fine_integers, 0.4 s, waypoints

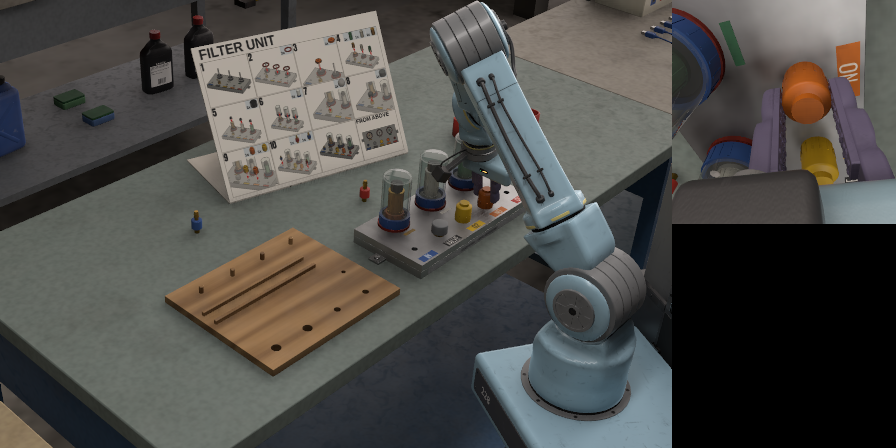R 18 -479 910, -17 -9 -98, -49 87 0, 28. Base. Camera 802 1040 1918, -26 -80 -55, -96 29 4
1833,-47890,91020,7449,-28584,665,2757,0,0,0

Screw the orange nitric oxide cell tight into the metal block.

2009,-48036,90965,7690,-28563,773,3873,-14,-7,2
